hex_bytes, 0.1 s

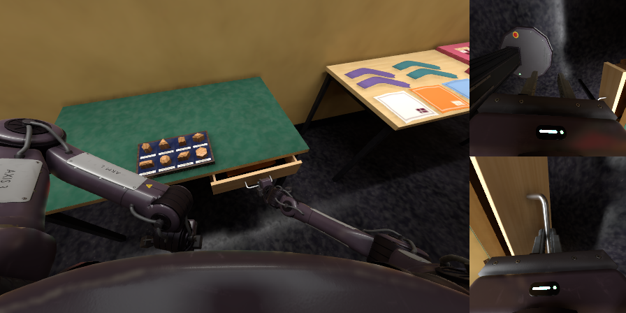R 134 803 386, -19 74 64, 20 67 -71, 10. L -139 615 74, 0 100 0, 1 0 100, 40. Base. Head 0 54. Camera 1509, 0 82 58, 100 0 0

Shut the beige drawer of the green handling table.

7F87BB83F800800800FFF800800800800800800A2C800800800800800
